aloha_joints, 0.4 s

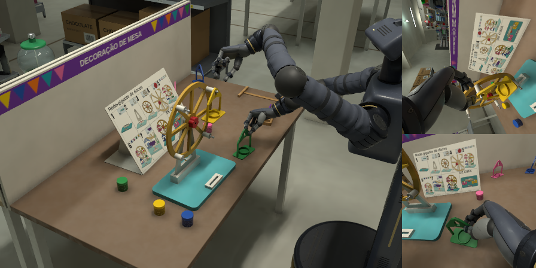R joints 58 22 -74 115 16 -72 118, 523 85 92, 19 69 -69, 96 -27 0, 0, tips 14 40 124, 22 55 126, 5 55 125, -10 40 61, -21 39 55. L joints 130 31 -105 95 67 -97 32, 590 230 390, 12 70 -71, -99 13 -4, 20, tips 15 -29 124, 23 -64 125, 6 -65 125, -10 -40 66, -21 -39 60. Torso joints 573. Base. Camera -3 1510 1049, 39 -74 -54, -88 -47 0
[2.274, 0.542, -1.836, 1.656, 1.162, -1.685, 0.562, 0.21, 0.015, -0.029, 0.124, 0.023, -0.064, 0.125, 0.006, -0.065, 0.125, -0.010, -0.040, 0.066, -0.021, -0.039, 0.060, 1.006, 0.388, -1.290, 1.999, 0.288, -1.253, 2.065, 0.00, 0.014, 0.040, 0.124, 0.022, 0.055, 0.126, 0.005, 0.055, 0.125, -0.010, 0.040, 0.061, -0.021, 0.039, 0.055, 0.573, 0.000, 0.000, 0.000]

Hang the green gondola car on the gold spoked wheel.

[2.278, 0.542, -1.832, 1.652, 1.165, -1.689, 0.555, 0.21, 0.015, -0.029, 0.124, 0.023, -0.065, 0.126, 0.006, -0.065, 0.125, -0.010, -0.040, 0.066, -0.021, -0.039, 0.059, 1.067, 0.366, -1.231, 2.028, 0.373, -1.328, 2.033, 0.00, 0.021, 0.080, 0.101, 0.018, 0.032, 0.115, 0.005, 0.036, 0.113, -0.010, 0.041, 0.058, -0.021, 0.039, 0.053, 0.574, 0.000, 0.000, 0.000]
